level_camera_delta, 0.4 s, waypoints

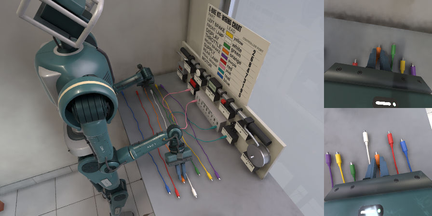R 88 887 469, 17 83 -53, -94 -1 -33, 11. L -123 886 1124, -17 82 55, 96 1 27, 11. Base. Camera 908, 0 70 71, 100 0 0

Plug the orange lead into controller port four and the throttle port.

R504456522499467499489 L498453472499532500489 B500500500
